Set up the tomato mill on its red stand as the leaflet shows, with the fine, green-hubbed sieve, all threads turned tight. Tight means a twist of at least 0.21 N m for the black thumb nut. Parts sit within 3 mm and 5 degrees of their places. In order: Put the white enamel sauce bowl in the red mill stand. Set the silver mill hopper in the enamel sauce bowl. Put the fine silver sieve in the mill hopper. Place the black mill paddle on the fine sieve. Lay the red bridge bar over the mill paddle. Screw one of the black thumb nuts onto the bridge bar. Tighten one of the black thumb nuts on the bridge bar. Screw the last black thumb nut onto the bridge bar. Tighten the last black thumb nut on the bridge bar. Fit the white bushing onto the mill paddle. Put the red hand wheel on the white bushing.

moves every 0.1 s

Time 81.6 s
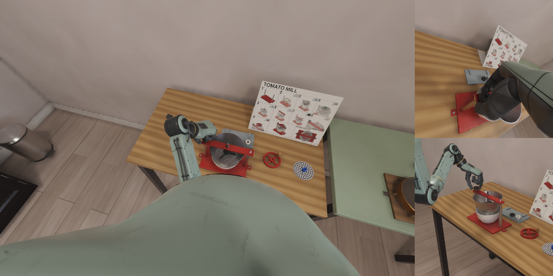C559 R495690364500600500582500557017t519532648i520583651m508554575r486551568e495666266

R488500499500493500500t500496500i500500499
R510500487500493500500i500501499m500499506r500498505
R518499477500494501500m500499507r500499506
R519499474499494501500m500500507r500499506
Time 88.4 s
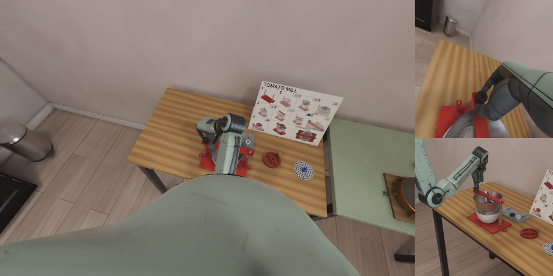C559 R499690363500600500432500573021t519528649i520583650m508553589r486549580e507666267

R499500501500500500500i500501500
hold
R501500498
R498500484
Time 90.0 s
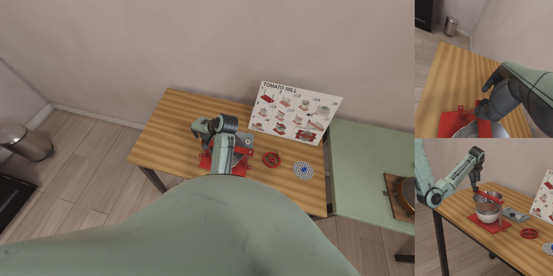C559 R492690361500600500432500573024t519526649i520584650m508553589r486549580e504667266

R516500477t505507499
R521501494t501502500
R519500514t499499500
R522500520
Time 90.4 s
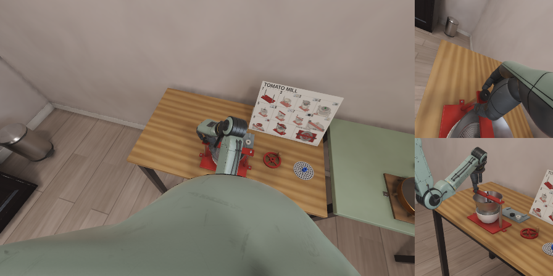C559 R501690361500600500432499573024t521529649i520590651m508553589r486549580e506667264

R523500518
R504500521t499500500i500492499
R482500523t499500500
R477500507i500499500
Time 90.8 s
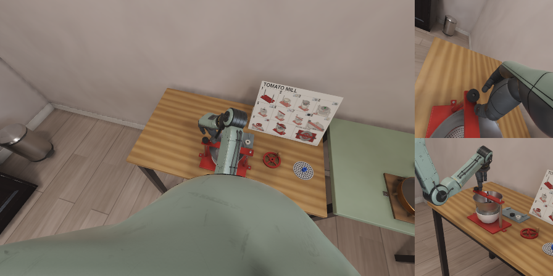C559 R499690369500600500432500573021t520528649i520583650m508553589r486549580e507665272

R481500487
R480499481
R479500482t506503500
R496500478t507508500
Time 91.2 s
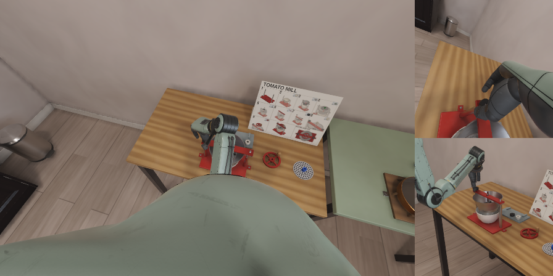C559 R492690361500600500432500573023t519525649i520584650m508553589r486549580e504667266

R516500476t505507499
R521501493t501502500
R519500514t499499500
R522500520i499500500
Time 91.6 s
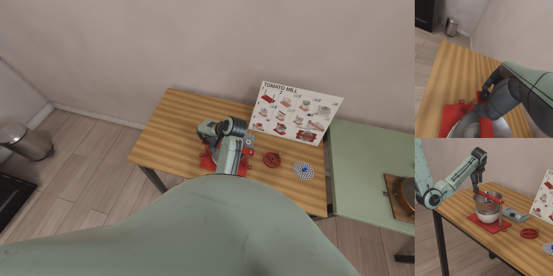C559 R501690361500600500432499573024t521529649i520590651m508553589r486549580e506667264

R523500519i499494499
R504500522i499492499
R482500523t499500500i500496500
R477499506i500499500
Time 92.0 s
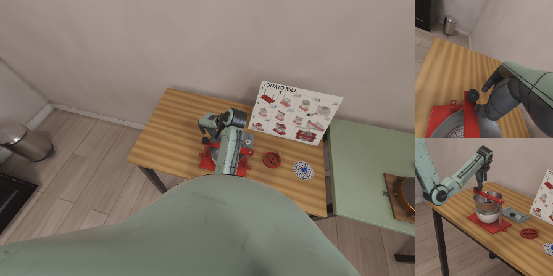C559 R499690369500600500432500573021t520528649i520584650m508553589r486549580e507665272

R481500486i500501500
R480500481
R479500482t506503500
R496500478t508508500
